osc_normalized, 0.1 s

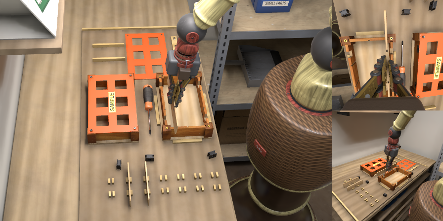R 432 -198 136, 11 -4 -99, 91 -39 11, 3. Base. Camera 978 623 1208, -35 -55 -75, -87 48 5

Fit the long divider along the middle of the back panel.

[-0.105, -0.048, -0.021, -0.005, -0.013, 0.002, 0.99, 0.000, 0.000, 0.000]
